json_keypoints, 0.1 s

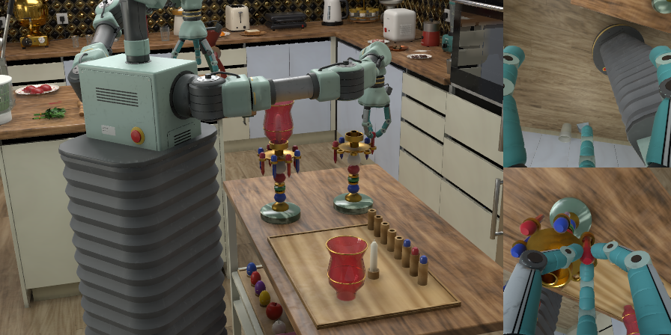R 592 -425 254, 0 0 -100, -58 -82 0, 13, tips 0 -14 146, 12 7 146, -14 8 146. L 432 135 449, 0 0 -100, 0 -100 0, 142, tips 0 82 147, 71 -41 147, -71 -41 147. Base. Camera -1266 -1237 883, 77 53 -34, 55 -83 -4
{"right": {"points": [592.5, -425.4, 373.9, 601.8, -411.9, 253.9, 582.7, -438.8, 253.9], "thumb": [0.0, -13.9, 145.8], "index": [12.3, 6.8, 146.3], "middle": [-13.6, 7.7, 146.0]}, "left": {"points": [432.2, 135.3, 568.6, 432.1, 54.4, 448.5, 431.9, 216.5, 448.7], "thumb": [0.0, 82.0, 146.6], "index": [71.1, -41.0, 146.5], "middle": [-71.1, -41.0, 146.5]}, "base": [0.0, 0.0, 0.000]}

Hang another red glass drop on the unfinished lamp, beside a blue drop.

{"right": {"points": [592.4, -425.7, 347.0, 598.2, -417.4, 227.0, 586.5, -433.9, 227.0], "thumb": [0.0, -5.0, 141.3], "index": [-0.7, 0.8, 139.3], "middle": [-0.6, 1.7, 139.0]}, "left": {"points": [432.2, 135.5, 568.5, 432.2, 54.5, 448.5, 432.0, 216.6, 448.6]}, "base": [-0.2, 0.0, 0.000]}
